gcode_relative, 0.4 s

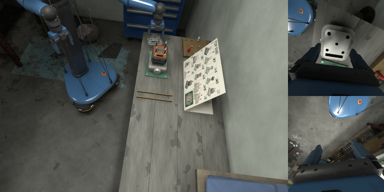R 218 -222 192, 10 0 -99, 0 100 0, 94. L 505 375 77, 0 0 -100, 74 68 0, 94. Base. Camera 1074 -620 1046, -26 44 -86, 78 62 8

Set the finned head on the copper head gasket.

T2 G91 G1 X0.8 Y0.0 Z-9.4
